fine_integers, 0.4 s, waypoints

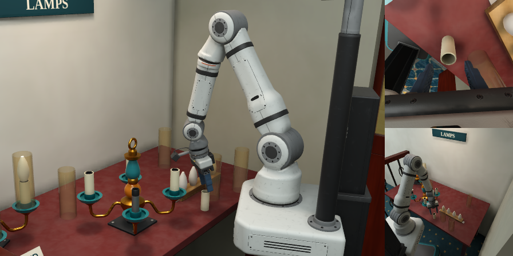R 303 -173 98, -23 -13 -97, 50 -87 0, 55. Camera 92 1384 809, 16 -94 -30, -98 -18 4
30290,-17297,9845,29485,7916,-3900,5473

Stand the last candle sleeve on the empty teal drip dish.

30171,-17146,5221,29470,7922,-3933,5473
